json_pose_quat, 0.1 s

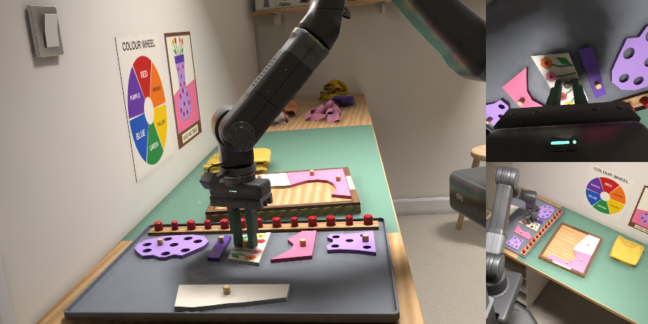R 623 -50 27, 0 0 -100, 79 -61 -1, 21. Base. Camera 733 960 420, -12 -97 -23, -98 14 -10
{"arm": {"position": [0.623, -0.050, 0.027], "rotation": [0.003, -0.898, -0.440, 0.001], "gripper": 0.021}, "base": [0.000, 0.000, 0.000]}

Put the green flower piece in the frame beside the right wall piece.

{"arm": {"rotation": [0.002, -0.898, -0.440, 0.000], "gripper": 0.006}}
